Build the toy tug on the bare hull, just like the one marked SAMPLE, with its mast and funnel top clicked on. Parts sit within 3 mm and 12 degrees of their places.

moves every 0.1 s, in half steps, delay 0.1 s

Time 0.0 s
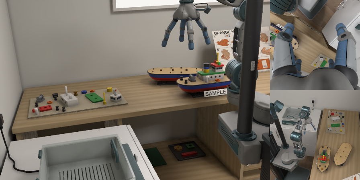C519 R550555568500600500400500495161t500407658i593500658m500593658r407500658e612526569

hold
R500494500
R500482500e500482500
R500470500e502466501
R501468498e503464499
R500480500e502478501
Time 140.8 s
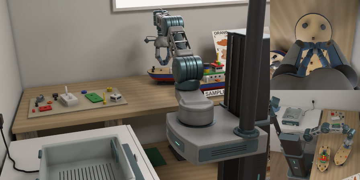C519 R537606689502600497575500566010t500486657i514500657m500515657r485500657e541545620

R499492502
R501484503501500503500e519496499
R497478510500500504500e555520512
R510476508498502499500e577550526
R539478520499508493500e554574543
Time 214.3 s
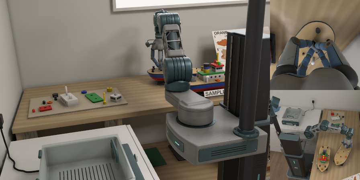C519 R533609687500600500515500599031t500475657i513500658m500524657r485500657e537541615

R500508500
R500510500e507500504
R500508500e507498504
R500508500
R500508500500500500500
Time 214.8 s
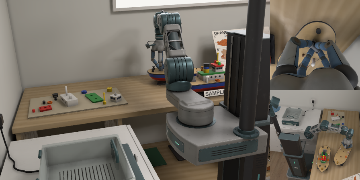C519 R533611687500600500515500599031t500475657i513500658m500524657r485500657e538541615

R500506500
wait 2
Rt500504498i492500496m499493497r508500496
Rt500499500i501500500m500499500r501500500
Rt500498500i502500500m500502500r498500500
Rt500496500i504500500m500504500r496500500
Rt500493500i513500500m500508500r486500500
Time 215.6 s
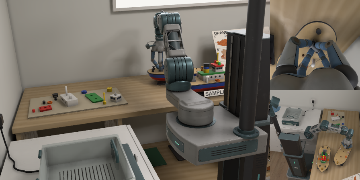C519 R533612687500600500515500599035t500473657i514500658m500526657r484500658e538541615

Rt500493500i520500499m500508500r483500499
Rt500498500i518500499m500502500r487500499
Rt500503501i508500500r495500500
Ri501500500
Ri498500501
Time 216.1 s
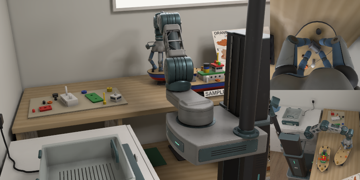C519 R533612687500600500515500599045t500468657i533500657m500532657r468500657e538541616

Ri498500500r501500500
hold
hold
R500488500
R498474499
R491458495500498500500
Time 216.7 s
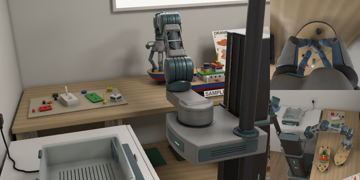C519 R533611687500600500515500599042t500470658i531500657m500531657r469500657e538540615

R476448489500496500500t500499500
R439452471
R405464452500496500500
R385472443500494500500
R383478442502494501500
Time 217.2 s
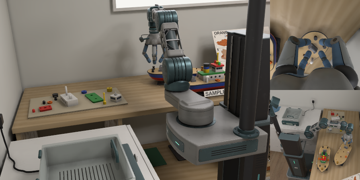C519 R517599680500600500512500599043t500469658i531500657m500531657r469500657e529535607

R385484443502494501500
R383486442503492502500
R383488442504488502500
R386488442505486503500
R386490442507484504500
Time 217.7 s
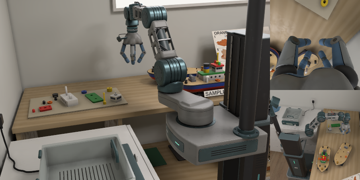C519 R489596666499600503505497600043t500469658i531500657m500531657r469500657e517531597

R384492441506482506500
R385496443506482506500e464496471
R385498443508482507500
R385500443507482508500
R384500441507484508500
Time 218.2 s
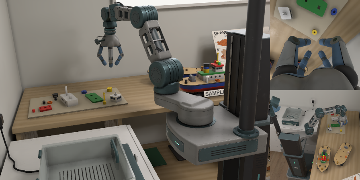C519 R458594651494599509490490599043t500469658i531500657m500531657r469500657e506529587

R385504443509484509500
R385506443508484511500
R386510442508484511500
R385514443508488511500
R385518443507492513500
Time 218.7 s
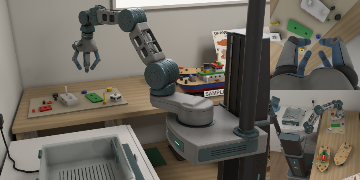C519 R424596634483597515475481595043t500469658i531500657m500531657r469500657e489533578

R388522443504498514500
R390528446500506516500
R390538446499514518500
R396552449497518519500
R404562454493518517500
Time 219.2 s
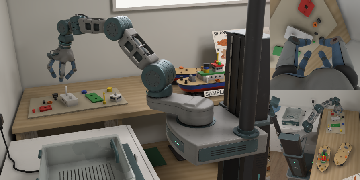C519 R396602620472595517480477595043t500469658i531500657m500531657r469500657e477539573

R428568469481508517500
R455568482473498519500
R482554499469494519500
R498536503470492518500
R503520506481494510500
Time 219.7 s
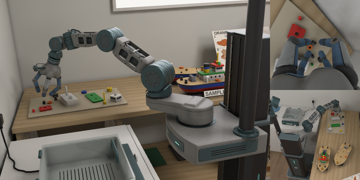C519 R379620612458591500487495599043t500469658i531500657m500531657r469500657e470554582

R504506505
hold
R502498501499500502500
R503500504
hold
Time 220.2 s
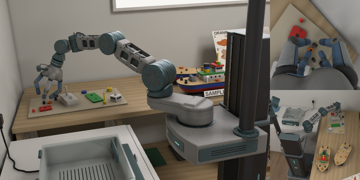C519 R379621612455589494486500599043t500469658i531500657m500531657r469500657e471555585

hold
Rt500505500i497500501m500497501
Ri497500500
Ri493500498
Ri493500498m500497500
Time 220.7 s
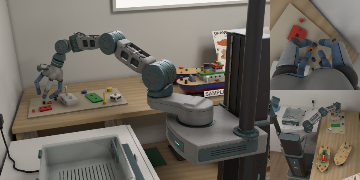C519 R379621612455589493486500599036t500473658i529500658m500528658r469500657e471555585

Ri493500498
Ri494500497
Ri494500497
Ri494500497
Ri494500497
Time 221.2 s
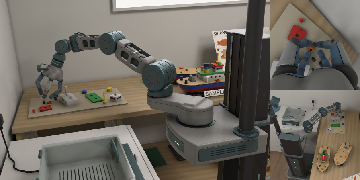C519 R379621612455589493486500599033t500474658i519500654m500526658r469500657e471555585

Ri494500497
Ri494500497
Ri494500497
Ri497500500
Ri494500497
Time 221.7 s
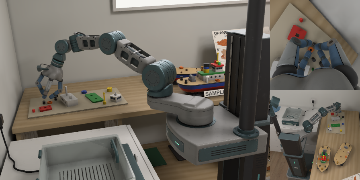C519 R379621612455589493486500599033t500474658i511500650m500526658r469500657e471555585

Ri494500496
hold
Ri494500496
Ri495500496
Ri495500496
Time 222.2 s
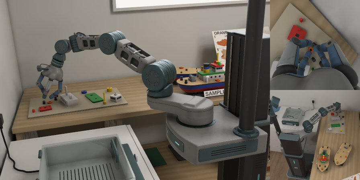C519 R379621612455589493486500599033t500474658i503500645m500526658r469500657e471555585

Ri495500496
Ri495500496
Ri495500496
Ri495500496
Ri495500496
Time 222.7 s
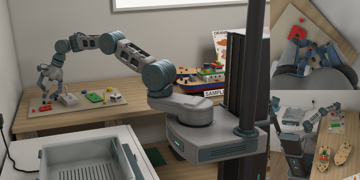C519 R379621612455589493486500599033t500474658i496500640m500526658r469500657e471555585

Ri495500496
hold
Ri495500495
Ri495500495
Ri496500495
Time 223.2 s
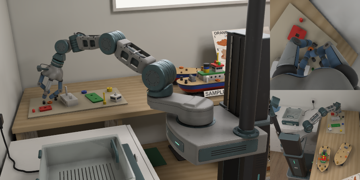C519 R379621612455589493486500599033t500474658i490500634m500526658r469500657e471555585

Ri496500495
Ri496500495
Ri496500495
Ri496500495
Ri496500495
